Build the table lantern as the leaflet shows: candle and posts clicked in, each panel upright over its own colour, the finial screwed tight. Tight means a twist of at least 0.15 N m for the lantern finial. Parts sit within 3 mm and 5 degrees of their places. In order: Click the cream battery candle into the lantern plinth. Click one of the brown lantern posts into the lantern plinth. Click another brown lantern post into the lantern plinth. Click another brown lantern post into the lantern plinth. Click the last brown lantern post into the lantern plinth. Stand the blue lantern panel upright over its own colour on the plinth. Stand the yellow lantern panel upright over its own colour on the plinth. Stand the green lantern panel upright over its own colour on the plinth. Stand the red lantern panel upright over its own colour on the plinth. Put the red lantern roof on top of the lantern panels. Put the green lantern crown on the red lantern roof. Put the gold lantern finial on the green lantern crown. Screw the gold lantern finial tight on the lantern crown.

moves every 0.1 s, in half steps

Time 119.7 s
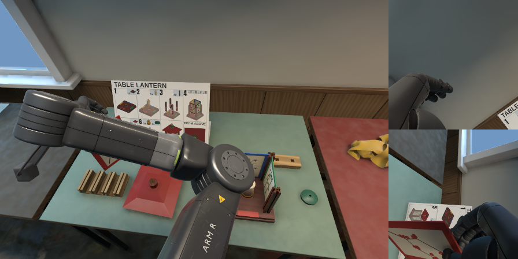C548 R440595337533586538424500565000t517543623i522557624m504555622r488563622l472565609e510591300 L390543350511587549481550415096t515512623i521394624m504394625r487393622l472396602e329570283

R604466477501532498500e571450473
R607480476501532498500e587444460
R609490475498534499500e584458452
R607494474498534499500e578466445
R607496476498534499500e574472439
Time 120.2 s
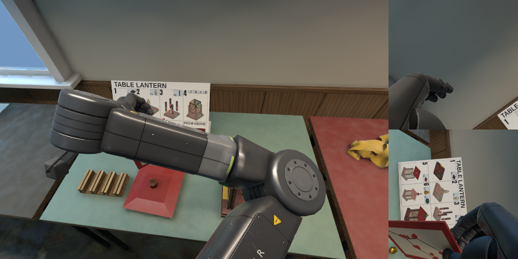C548 R470592331543586526447501585000t517543623i522557624m504555622r488563622l472565609e531579289 L390543350511587549481550415096t515512623i521394624m504394625r487393622l472396602e329570283

R608498477498532499500
R607498476498532499500
R605496473498532499500
R607496474498532499500
R607498474501532498500
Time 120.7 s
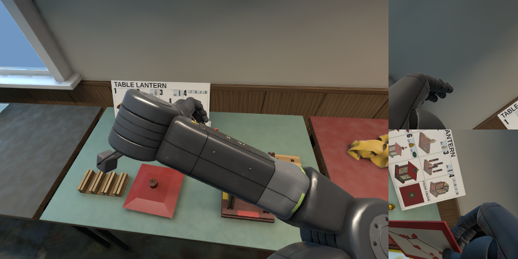C548 R500592324549587511475502597000t517543623i522557624m504555622r488563622l472565609e548577269 L390543350511587549481550415096t515512623i521394624m504394625r487393622l472396602e329570283

R607498476501534498500
R607496476498532499500
R607498476498530499500
R598504477501524498500
R586510479501518498500
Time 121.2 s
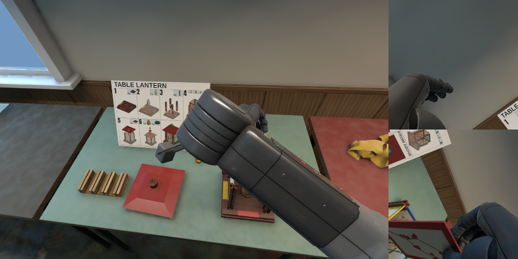C548 R528593318550586498501502600000t517543623i522557624m504555622r488563622l472565609e558573246 L390543350510587549481550415096t515512623i521394624m504394625r487393622l472396602e329570283

R565522483500510500500
R546530488500506500500
R522532494
R505530498
R498518499
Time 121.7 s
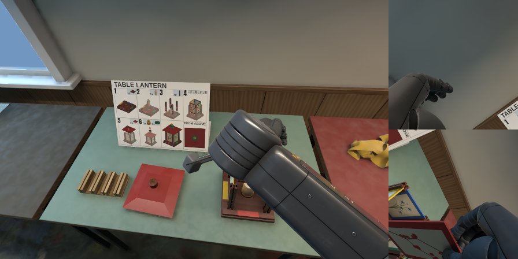C548 R537601316550586495505502600000t517543623i522557624m504555622r488563622l472565609e560570234 L390543350510587549481550415096t515512623i521394624m504394625r487393622l472396602e329570283

hold
hold
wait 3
R494496498
hold
hold
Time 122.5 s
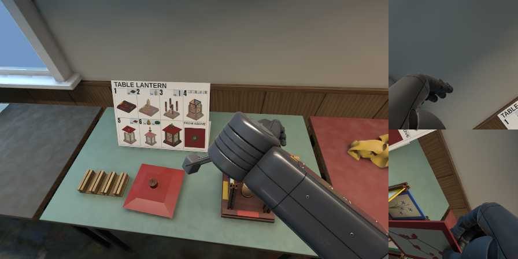C548 R537601316550586495505502600000t517543623i522557624m504555622r488563622l472565609e560570234 L390543350510587549481550415096t515512623i521394624m504394625r487393622l472396602e329570283

hold
R498500499498498499500
R497502501493496501500
R497504501493498501500
R497504501
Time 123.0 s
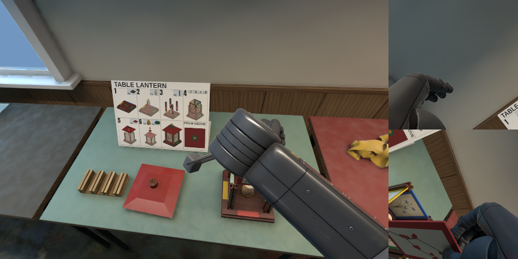C548 R537602317550586493504506600000t517543623i522557624m504555622r488563622l472565609e560570235 L390543350510587549481550415096t515512623i521394624m504394625r487393622l472396602e329570283

R498508499
R498508499
R499506497500500500500
R497506497
R496506499
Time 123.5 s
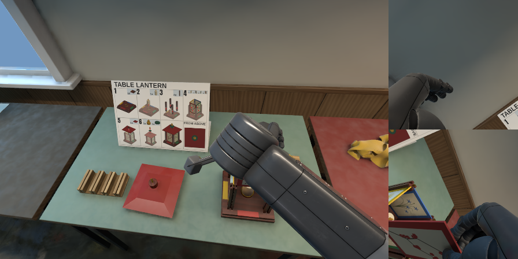C548 R537605317550586493504506600000t517543623i522557624m504555622r488563622l472565609e560570235 L390543350510587549481550415096t515512623i521394624m504394625r487393622l472396602e329570283

R496504499
R498504499
R499506497
R499506497
hold
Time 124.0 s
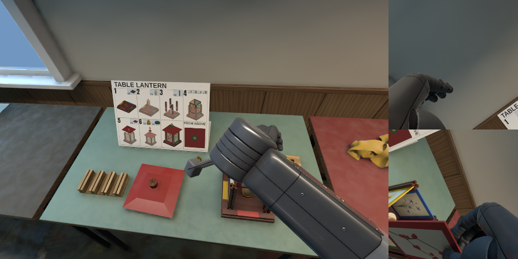C548 R537607317550586493504506600000t517543623i522557624m504555622r488563622l472565609e560570234 L390543350510587549481550415096t515512623i521394624m504394625r487393622l472396602e329570283

R498500499
hold
hold
R497518497
R497544497
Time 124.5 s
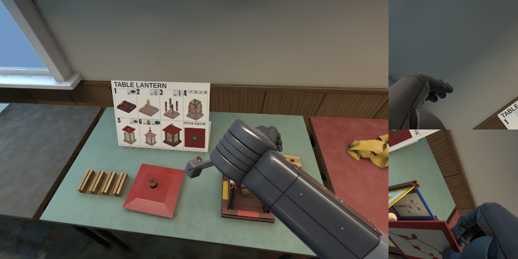C548 R537609317550586493504506600000t517543623i522557624m504555622r488563622l472565609e560570234 L390543350510587549481550415096t515512623i521394624m504394625r487393622l472396602e329570283

R498564499
R500574500
R498578499
R498578499
R498574499
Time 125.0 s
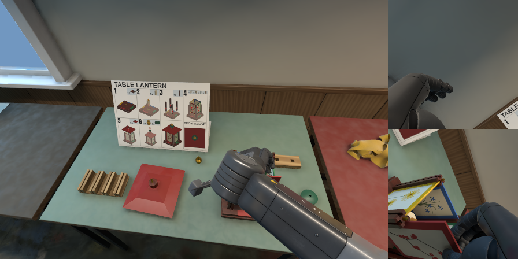C548 R537629317550586493504506600000t517543623i522556623m504555622r488563622l472565609e560570235 L390543350510587549481550415096t515512623i521394624m504394625r487393622l472396602e329570283

R498566499
R498554499
R498544499
R498532499
R498520499
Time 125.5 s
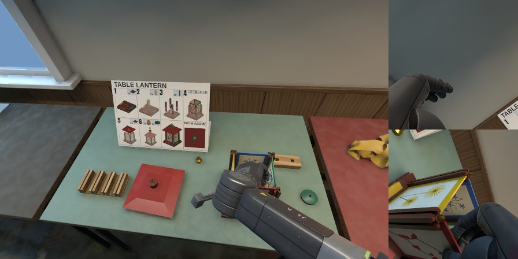C548 R537644317550586493504506600000t517542623i522556623m504555622r488563622l472565609e560573239 L390543350510587549481550415096t515512623i521394624m504394625r487393622l472396602e329570283

R498508499
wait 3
Rt500508497i500495499m500497499
Rt500503499i500498499m500499499
Rt500499500i500501500m500501500r500501500l500501500
Rt500499500i500502500m500502500r500502500l500502500
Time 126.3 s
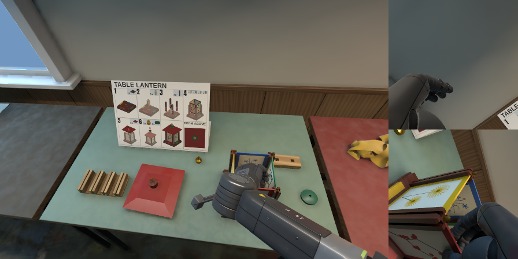C548 R537645317550586493504506600000t517541623i522557623m504555622r488563622l472565609e560574239 L390543350510587549481550415096t515512623i521394624m504394625r487393622l472396602e329570283

Rt500499500i500502500m500502500r500503500l500503500
Rt500498500i500503500m500503500r500503500l500503500
Rt500492500i500507500m500507501r500505500l500505500
Rt499482500i500514501m500514502r500510500l500510500
Rt499479501i500519502m500516503r500514500l501512500
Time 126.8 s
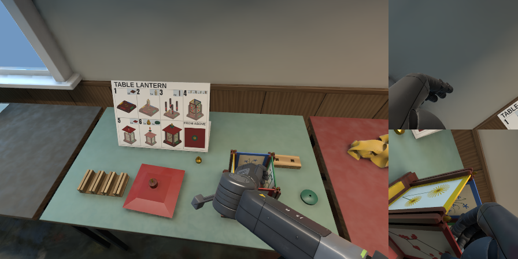C548 R537645317550586493504506600016t517533623i522565624m504563623r488570622l472572609e560574239 L390543350510587549481550415096t515512623i521394624m504394625r487393622l472396602e329570283

Rt499482501i499516502m500516503r500512500l500512500
Ri499509501r500506500l500506500
Rt499495500i499502500r500501500
hold
hold
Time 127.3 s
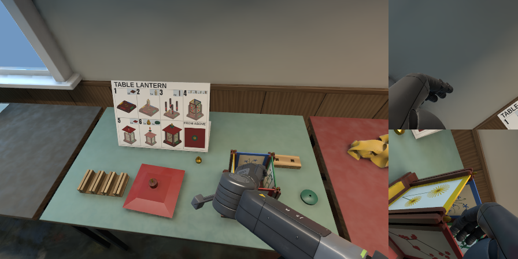C548 R537645317550586493504506600049t515515624i521579625m504579626r488580622l473582609e560574239 L390543350510587549481550415096t515512623i521394624m504394625r487393622l472396602e329570283

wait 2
R498494499
R498476499
R496456499
R485442500500498500500
R468438504500494500500
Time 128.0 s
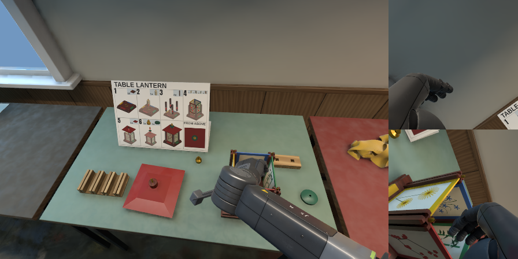C548 R536638317550586493503506600050t515515624i521579625m504579626r488580622l473582609e560572238 L390543350510587549481550415096t515512623i521394624m504394625r487393622l472396602e329570283

R437452511500484500500
R411474518499476502500
R398488524501470503500
R398496524502468501500
R397498521502466501500e479528563
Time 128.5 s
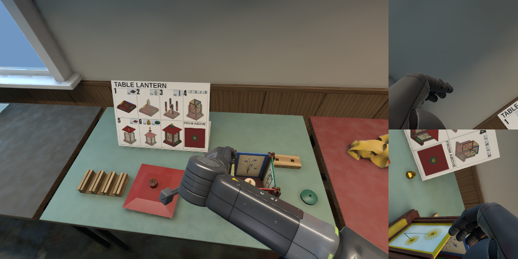C548 R513631323549587505481505598050t515515624i521579625m504579626r488580622l473582609e557579249 L390543350510587549481550415096t515512623i521394624m504394625r487393622l472396602e329570283

R399498522501466503500
R398498524503466503500
R399502520503468503500
R399508520502468501500
R401516521502468501500
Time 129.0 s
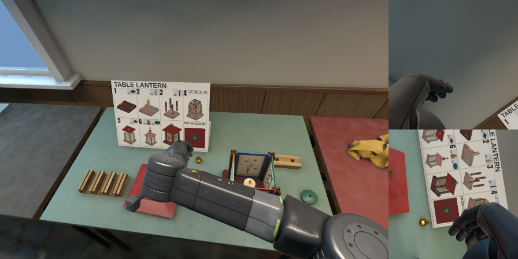C548 R486632330544588521452503587050t515515624i521579625m504579626r488580622l473582609e549588266 L390543350510587549481550415096t515512623i521394624m504394625r487393622l472396602e329570283

R403526521501466503500
R408536519503466503500
R413548517503468503500
R421556516503468503500
R433556516504472501500e466528525
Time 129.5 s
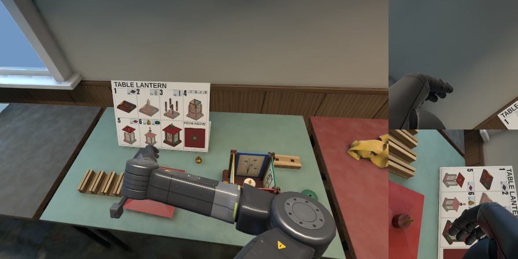C548 R462643336533588534427501569050t515515624i521579625m504579626r488580622l473582609e538598278 L390543350510587549481550415096t515512623i521394624m504394625r487393622l472396602e329570283

R444558512502476501500
R460554508501484503500
R475552503
R488540502502498501500
R496530499
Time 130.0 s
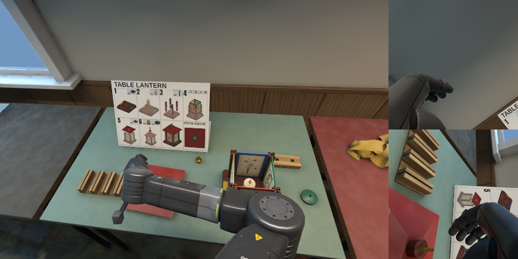C548 R452658339528588539419500559050t515515624i521579625m504579626r488580622l473582609e531605281 L390543350510587549481550415096t515512623i521394624m504394625r487393622l472396602e329570283

R499516497
hold
R499498497
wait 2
R501498498
hold
R503500499
hold
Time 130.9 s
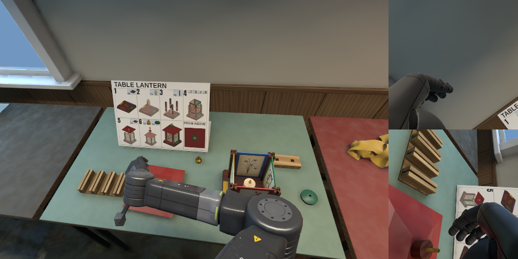C548 R452660339528588539419500559050t515515624i521579625m504579626r488580622l473582609e531606280 L390543350510587549481550415096t515512623i521394624m504394625r487393622l472396602e329570283

hold
hold
R499518497498500499500
R499540497
R498550499
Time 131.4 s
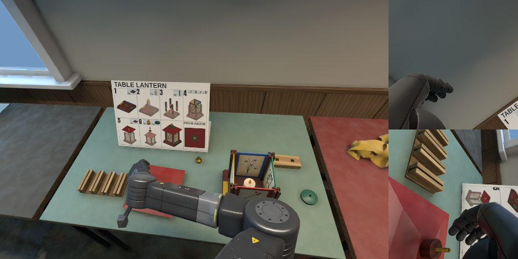C548 R452666339529588538419501559050t515515624i521579625m504579626r488580622l473582609e531608279 L390543350510587549481550415096t515512623i521394624m504394625r487393622l472396602e329570283

R498546499499500502500
R498538499
R499526497
R499512497
hold
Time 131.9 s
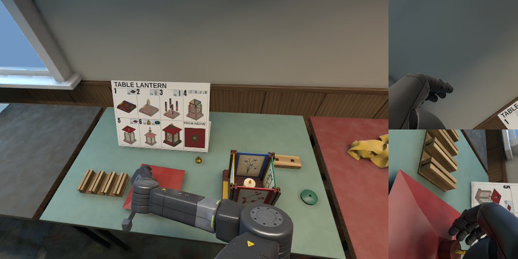C548 R452674339528588537419500559050t515515624i521579625m504579626r488580622l473582609e529612278 L390543350510587549481550415096t515512623i521394624m504394625r487393622l472396602e329570283

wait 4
R498496499
hold
hold
hold
Rt501514501i501494501m500494501
Rt501517500i502492500m499491499
Rt502520497i502489498m500490497
Rt503522495i501489498m500490497
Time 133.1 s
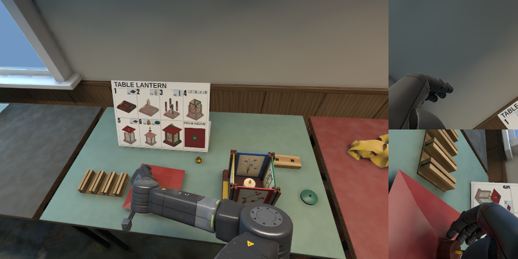C548 R452674339528588537419500559028t516529625i523572625m504571625r488580622l473582609e529612278 L390543350510587549481550415096t515512623i521394624m504394625r487393622l472396602e329570283

Rt503521494i500489497m500490496
Rt502520494m500490496
Rt500520494
hold
Rt499521494
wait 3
R499476497
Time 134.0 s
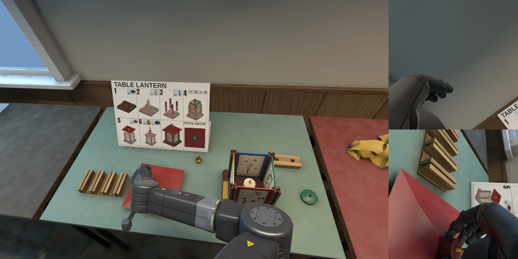C548 R452674339528589537419500559024t515531625i524570625m503571624r488580622l473582609e529612278 L390543350510587549481550415096t515512623i521394624m504394625r487393622l472396602e329570283

R501450498e510474508
R509424499e520458508
R519410495500498500500
R531400493
R540396492500498500500
